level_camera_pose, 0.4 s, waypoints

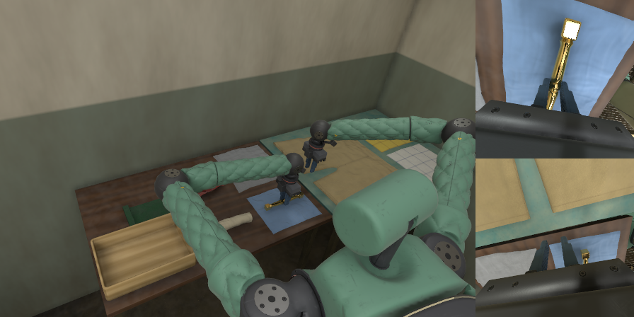R 409 966 1195, 0 100 1, 48 1 -88, 25. L 284 1037 1044, -1 100 0, 48 0 -88, 21. Camera 1073, 5 62 79, 100 -7 0
R602742549500600501548501412025 L571759511499600500548500412021

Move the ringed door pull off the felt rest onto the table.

R602741549 L571764511499600500548500412010
